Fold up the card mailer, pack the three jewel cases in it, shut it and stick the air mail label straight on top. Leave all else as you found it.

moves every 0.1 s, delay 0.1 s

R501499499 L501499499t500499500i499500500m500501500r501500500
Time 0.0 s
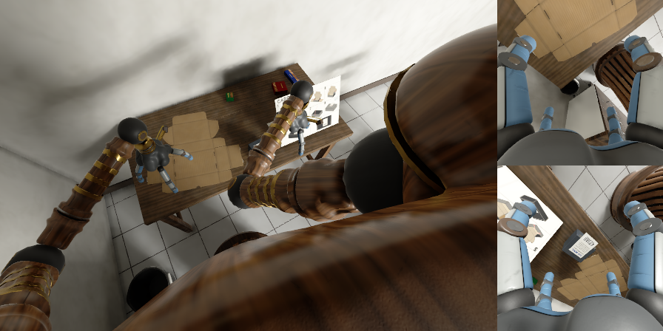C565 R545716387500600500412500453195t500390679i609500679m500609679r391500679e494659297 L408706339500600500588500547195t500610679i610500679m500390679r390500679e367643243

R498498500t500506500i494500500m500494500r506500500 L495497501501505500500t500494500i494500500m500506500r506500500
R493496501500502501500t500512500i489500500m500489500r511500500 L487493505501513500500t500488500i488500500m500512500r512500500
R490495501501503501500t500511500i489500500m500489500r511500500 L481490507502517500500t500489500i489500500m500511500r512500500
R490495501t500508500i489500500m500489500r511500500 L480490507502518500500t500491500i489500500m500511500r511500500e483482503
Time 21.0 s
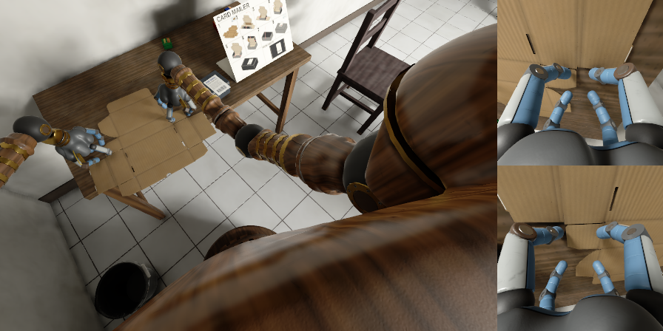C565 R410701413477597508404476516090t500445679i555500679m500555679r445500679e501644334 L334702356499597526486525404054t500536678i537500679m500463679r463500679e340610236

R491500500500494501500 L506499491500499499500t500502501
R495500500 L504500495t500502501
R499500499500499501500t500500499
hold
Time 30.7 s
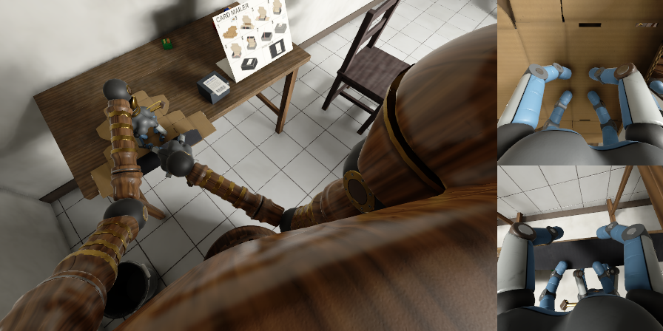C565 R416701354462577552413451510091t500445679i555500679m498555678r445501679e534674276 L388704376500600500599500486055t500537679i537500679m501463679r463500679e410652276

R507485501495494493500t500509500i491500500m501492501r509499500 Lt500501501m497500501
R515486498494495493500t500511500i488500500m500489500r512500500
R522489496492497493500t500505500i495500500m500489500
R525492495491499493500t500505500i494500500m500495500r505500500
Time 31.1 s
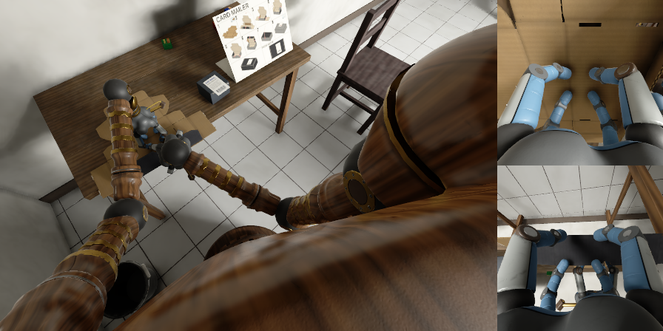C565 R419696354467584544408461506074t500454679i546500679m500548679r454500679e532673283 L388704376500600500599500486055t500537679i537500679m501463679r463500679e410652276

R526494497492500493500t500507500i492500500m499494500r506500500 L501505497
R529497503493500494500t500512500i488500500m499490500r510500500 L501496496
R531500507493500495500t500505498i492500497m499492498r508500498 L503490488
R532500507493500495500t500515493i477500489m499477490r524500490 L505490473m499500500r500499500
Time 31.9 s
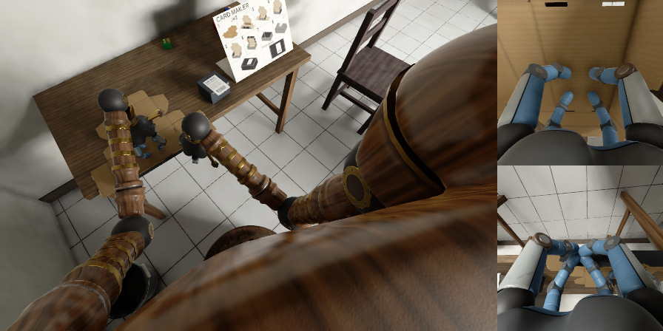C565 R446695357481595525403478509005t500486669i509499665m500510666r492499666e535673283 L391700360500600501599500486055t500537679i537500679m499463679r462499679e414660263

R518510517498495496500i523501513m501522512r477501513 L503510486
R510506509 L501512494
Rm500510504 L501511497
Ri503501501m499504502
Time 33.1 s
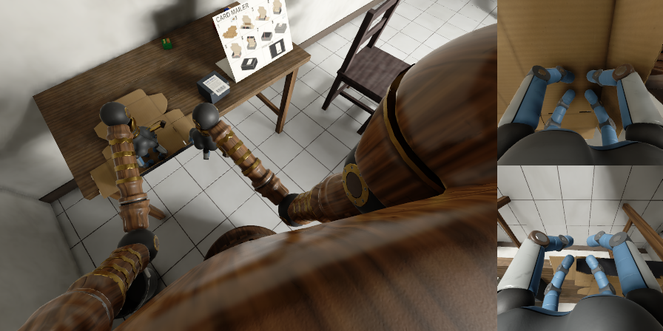C565 R452699364484597519401484502043t500469679i531500679m500531679r469499679e535673287 L392705353500600501599500486039t500531676i528500675m500473675r472500675e417664256

R487495523488487496500 Lt500503501i505500502m500494502r495500502
R485494522488486497500 Lt500504501i506499503m500493503r495500502
R485495521489486498500m497502501 Li507499503
R485496517490486499500m497502501 Lt500504501m500493503r495500501
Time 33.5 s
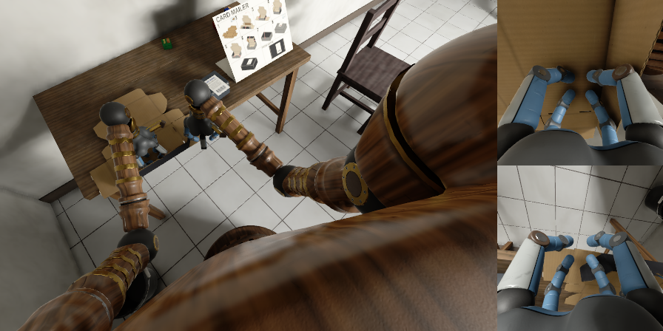C565 R447698373488599500402489485042t500469679i531500679m501530678r469499679e530666312 L392705353500600500599500486040t500531677i528501675m500472675r470500677e417664256

R485497512491485501500
R485498510492484503500 Lt500504502m500493504r495500502
R484498509493484504500 Li507499504
R483499506494485505500 Li507500503m500493503
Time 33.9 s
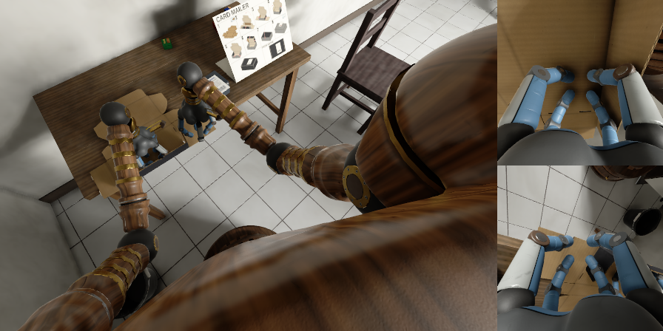C565 R440697378490598484408485464043t500469679i531500679m499531679r469499679e525657327 L392705353500600500599500486042t500533677i529500675m500471675r467500677e417664256

R481500501495486506500
R480501497496487506500
R480500496497488506500m501501500
R484500496498491505500
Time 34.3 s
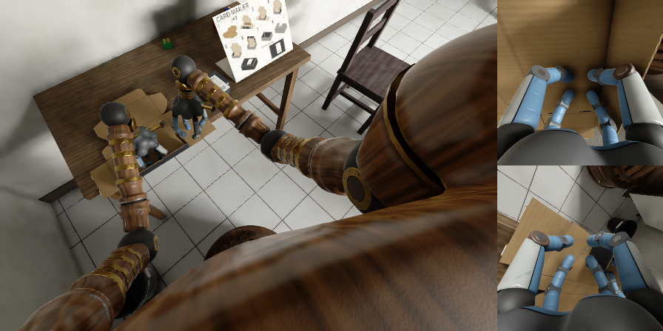C565 R431697379488595473420474446043t500469679i531500679m499531679r469499679e520651335 L392705353500600500599500486043t500534678i529500676m500471676r467500677e417664256

R492500498499496503500
Rm501501501
hold
hold
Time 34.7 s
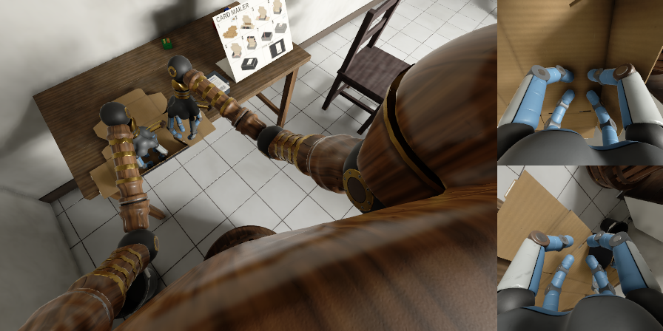C565 R427697378486594469426469440043t500469679i531500679m500531679r469499679e518650336 L392705353500600501599500486044t500534678i530500676m500471675r467500677e417664256

hold
R507498504501503498500
R515496507502506496500m500500499
R520495507502508495500
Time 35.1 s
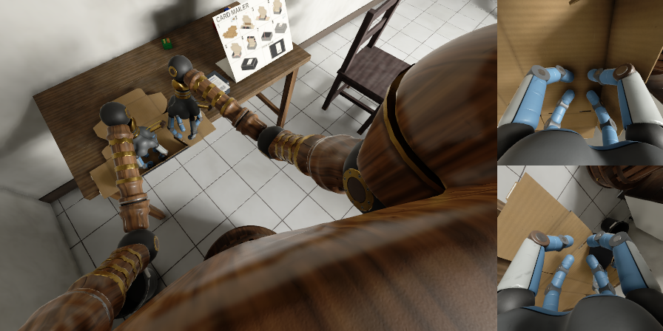C565 R428697379486594470425470441043t500469679i531500679m500532680r469499679e518650336 L392705353500600501599500486044t500534678i530500676m501471675r467500677e417664256

R521494505503511495500
R519488502504513494500
R515483498504513494500 Li507500503m500493503r497500501
R509485497502509496500e504499503 L498501499t500503501i508500503m499492503r496500501
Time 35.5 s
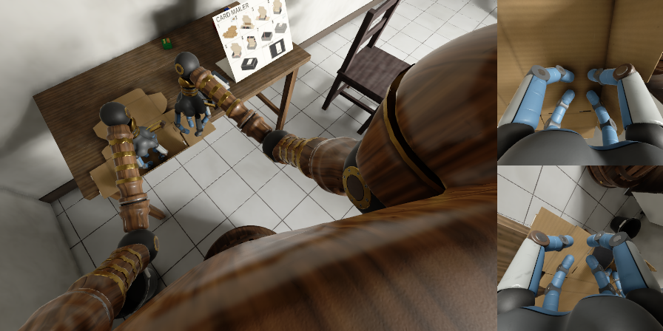C565 R437694382489597477414479453043t500469679i531500679m500531679r469499679e522653334 L392705353500600501599500486044t500534678i530500676m501471675r467500677e417664255

R503489498501504497500e505495509 L496498499t500505501i509500503m499491503r495500501
R501492498501502498500e504494510 L495496499t500505500i508500502m500492502r495500501
R500493497501502499500e504495508 L495493499500499500500t500503500m500494501
R501492497501503499500e504495508 L495491499m500497501
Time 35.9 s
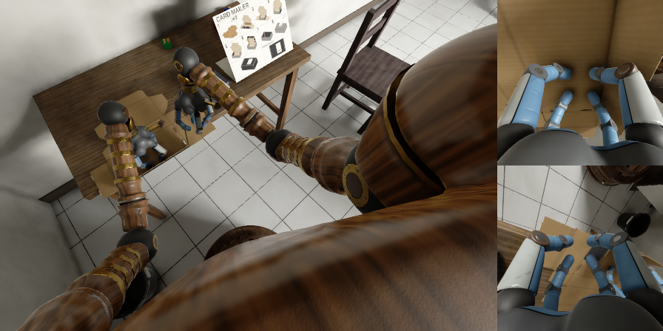C565 R440689381491598481409484461043t500469679i531500679m500531679r469499679e525652335 L391704352500600500599500486056t500538679i537500678m500463678r462500678e416664256

R501491497501503499500e504494509 L495491499
R501493497501502499500e504494509 L496491499
R502493498501502499500e504494509 L495491500e491496505
R501493498501502499500e504494509 L495490502500499500500e482494504
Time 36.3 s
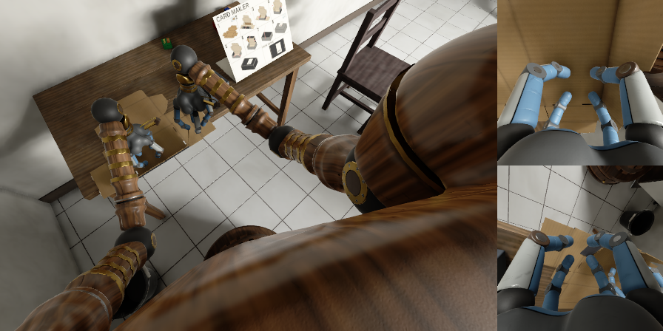C565 R440685380492598483407486465043t500469679i531500679m500531679r469499679e528651338 L388700353500600500599500487060t500540678i540500679m500460679r461500679e415663257

R501493498501503499500e503493509 L495490502e473492501
R500492497501503499500t500497500i503500500m500502500r497501500e503493509 L494492498e467491496
R496489494501505498500t500494500i506500500m500506500r494501500e500492510 L485490494e464490495
R491487491502508497500e496490511 L476486492e460487495
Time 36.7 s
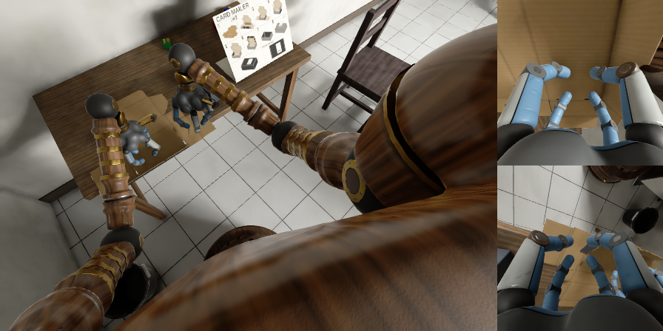C565 R440682380493599485406489469044t500468679i531500679m500532679r468500679e530649340 L386696353499600500599501488060t500540679i540500679m500460679r461500679e405661256

R486486490503509497500r496500500e494488513 L471483492e458483495
R475490488504510497500e489482517 L464481491e460482494
R463496484504512497500e482475522 L457479489501500497500e462482493
R457500482503513498500e476470524 L455482490505502493500e469487488
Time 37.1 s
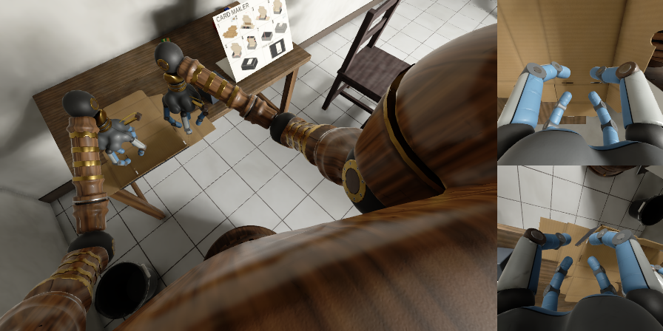C565 R433677376496600491402494482055t500463679i537500679m500537679r463500679e527643346 L373690350499600500599501488060t500540679i540500679m500460679r461500679e388655252

R455500482503513498500e472468522 L458488492510504490500e479493485
R455500482503513498500e464473511 L465494493512505488500
R457500482504512499500e460483499 L471498495513506488500
R466508485503509500500e467493492 L475500496513505488500
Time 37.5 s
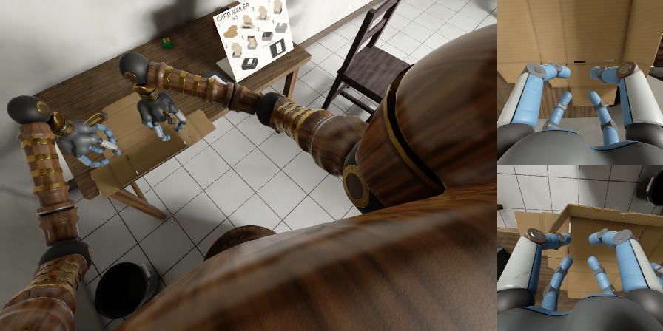C565 R414678368500600497400500502055t500463679i537500679m500537679r463500679e515630354 L356684347514598512598489482060t500540679i540500679m500460679r461500679e379651246

R476518490502505501500e478499491 L477501497513505488500
R485525495501502501500 L479501498514505489500
R491527497 L478501497514504490500
R496518498 L478502497514504490500
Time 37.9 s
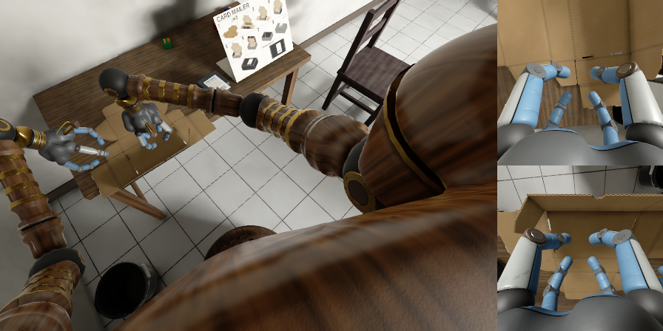C565 R402685364501600500401501512055t500463679i537500679m500537679r463500679e504629351 L345685346533590529592476470060t500540679i540500679m500460679r461500679e376651241

R500506499 L478502497514504489500
R501500499500500501500 L478502497515504489500
L479502497515504490500
L480504499514503491500
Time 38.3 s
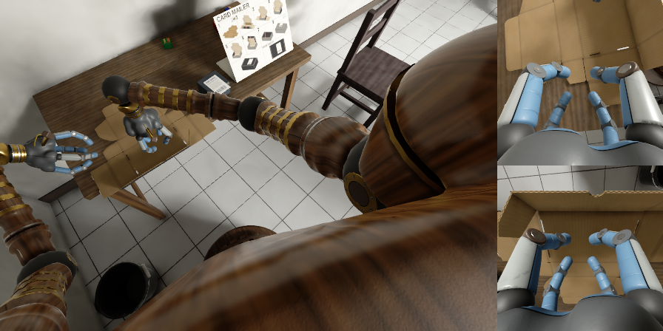C565 R400690364500600500401500512055t500463679i537500679m500537679r463500679e503630350 L335685346550574545585468457060t500540679i540500679m500460679r461500679e372648239

L483506502514503490500
L492510507512503491500
L500514512508503492500
L506515515506504493500
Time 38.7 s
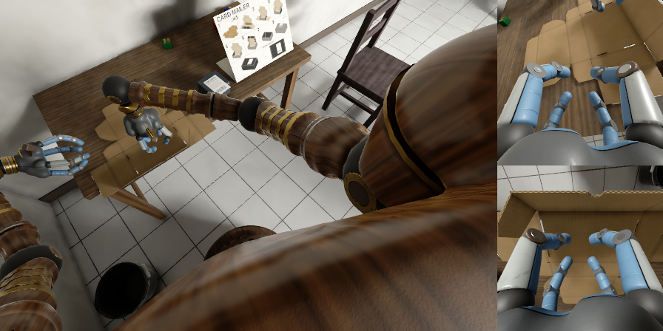C565 R400690364500600500401500512055t500463679i537500679m500537679r463500679e504630350 L328688348563554555577466446060t500540679i540500679m500460679r461500679e366642244

L505509510504502496500
hold
hold
hold
